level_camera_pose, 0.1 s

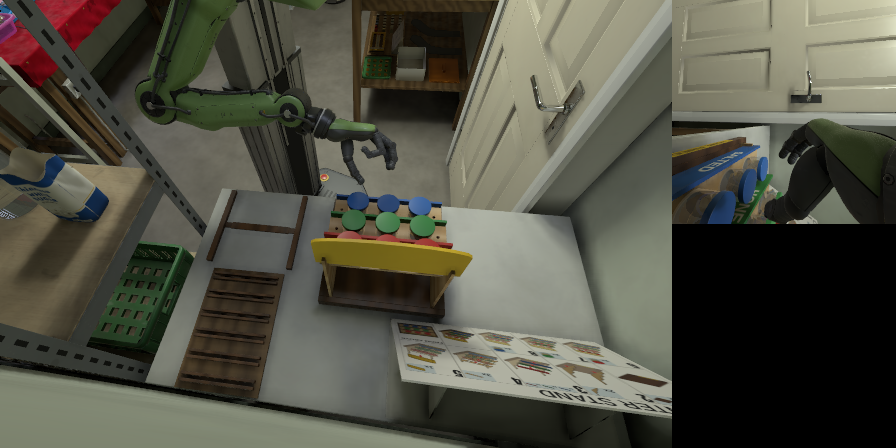R 55 566 479, 40 60 -69, 90 -12 42, 58, tips 15 10 125, 24 83 125, 6 83 126, -10 40 66. Base. Camera 741, -5 85 52, 100 6 0
R514642370540560431590488542058t500500500i500500500m500500500r500500500 B500500500

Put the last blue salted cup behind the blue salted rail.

R520636372547554430588475541058
